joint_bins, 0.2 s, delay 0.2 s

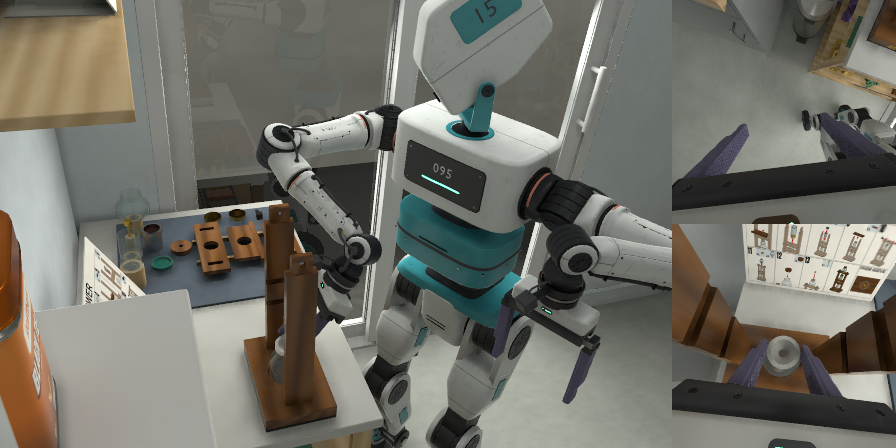R joints 95 12 -113 104 59 -87 -55, 502 -75 124, 51 -26 -82, -45 -89 0, 58. L joints 141 83 -123 124 -76 101 -139, 329 369 267, 0 0 -100, 0 -100 0, 128. Torso joints 384. Base. Camera 1129 647 1042, -60 -58 -54, -72 69 5

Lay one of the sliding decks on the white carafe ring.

130 128 130 130 130 126 128 143 128 128 128 128 128 128 128 255 128 128 128 128
